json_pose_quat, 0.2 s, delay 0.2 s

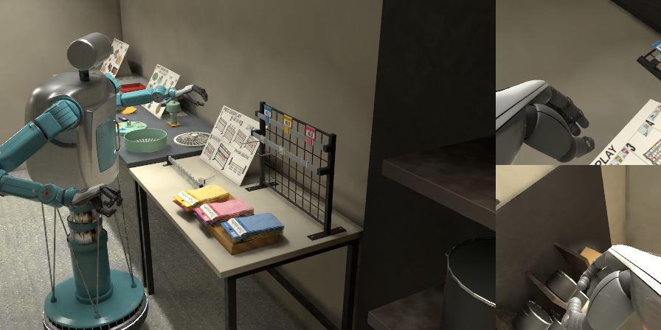R 378 -564 263, 81 -14 -57, 56 -10 82, 6, tips 18 32 107, 18 62 108, 6 43 74. L 448 477 331, 82 0 -58, -58 1 -82, 13, tips 15 -33 124, 22 -61 126, 4 -61 125. Base. Camera 940 -2001 1005, -10 92 -37, 99 11 0
{"right": {"position": [0.378, -0.564, 0.263], "rotation": [0.354, 0.679, 0.570, 0.299], "gripper": 0.006, "thumb": [0.018, 0.032, 0.107], "index": [0.018, 0.062, 0.108], "middle": [0.006, 0.043, 0.074]}, "left": {"position": [0.448, 0.477, 0.331], "rotation": [0.325, -0.625, 0.630, -0.326], "gripper": 0.013, "thumb": [0.015, -0.033, 0.124], "index": [0.022, -0.061, 0.126], "middle": [0.004, -0.061, 0.125]}, "base": [0.000, 0.000, 0.000]}

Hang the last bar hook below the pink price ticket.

{"right": {"position": [0.379, -0.565, 0.263], "thumb": [0.018, 0.031, 0.107], "index": [0.018, 0.061, 0.107]}, "left": {"position": [0.448, 0.476, 0.331], "gripper": 0.023, "thumb": [0.015, -0.019, 0.127], "index": [0.020, -0.077, 0.128], "middle": [0.004, -0.051, 0.115]}}
